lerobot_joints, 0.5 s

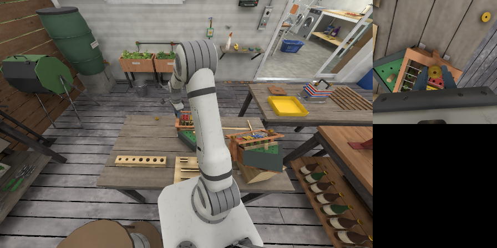R joints -1 34 103 0 43 -101, 596 8 174, 0 0 -100, 98 20 0, 29. Torso joints 562. Base. Head -17 50. Camera -2 127 789, 62 -19 -76, -29 -96 0
{"j1.pos": -0.8, "j2.pos": 34.0, "j3.pos": 102.9, "j4.pos": 0.0, "j5.pos": 42.9, "j6.pos": -100.6, "grip.pos": 26, "t1.pos": 562.1, "forward.pos": 0.0, "left.pos": 0.0, "turn_left.pos": 0.0, "pan.pos": -17.1, "tilt.pos": 49.7}

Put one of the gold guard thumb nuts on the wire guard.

{"j1.pos": -0.7, "j2.pos": 34.9, "j3.pos": 103.1, "j4.pos": 0.0, "j5.pos": 41.9, "j6.pos": -100.7, "grip.pos": 18, "t1.pos": 562.1, "forward.pos": 0.0, "left.pos": 0.0, "turn_left.pos": 0.0, "pan.pos": -17.1, "tilt.pos": 49.7}
